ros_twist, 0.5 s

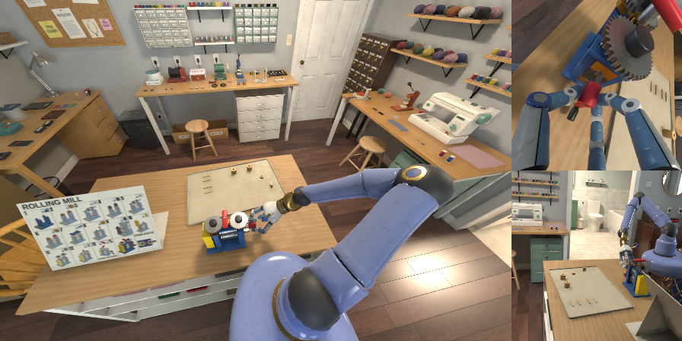R 374 87 97, 8 74 -67, 99 4 15, 13, tips 0 -31 146, 4 4 144, -6 3 145. Base. Camera 20 137 785, 69 -12 -72, -17 -98 0

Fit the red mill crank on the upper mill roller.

twist: {linear: {x: 0.000, y: 0.010, z: 0.000}, angular: {x: 0.00, y: 0.00, z: 0.00}}
gripper: {position: 0.017}
thumb: {thumb_x: 0.000, thumb_y: 0.000, thumb_z: 0.000}
index: {index_x: 0.000, index_y: 0.000, index_z: 0.000}
middle: {middle_x: 0.000, middle_y: 0.000, middle_z: 0.000}
cmd_vel: {linear: {x: 0.000, y: 0.000}, angular: {z: 0.000}}
